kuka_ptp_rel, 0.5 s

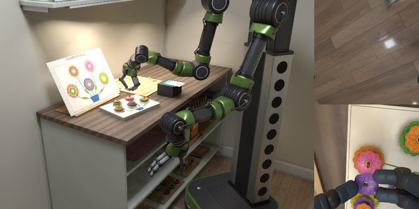R joints 8 4 110 -30 -80 -139, 527 -346 888, 5 -6 -100, -61 79 -8, 17, tips 0 -18 129, 12 15 131, -12 17 131. L joints 16 18 73 2 -114 -15, 566 326 765, 32 -11 -94, -95 -7 -31, 126, tips 0 75 145, 12 -74 147, -12 -74 147. Torso joints 628. Base. Camera 1011 1373 1538, -33 -86 -39, -94 35 1

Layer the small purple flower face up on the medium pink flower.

R: PTP_REL {A1 0.55, A2 -1.45, A3 -1.86, A4 -0.03, A5 3.12, A6 1.23}
R: GRIP(12.6)
R: SET_thumb({thumb_x 0.0, thumb_y -2.0, thumb_z 0.9})
R: SET_middle({middle_x 0.0, middle_y 0.9, middle_z 1.3})
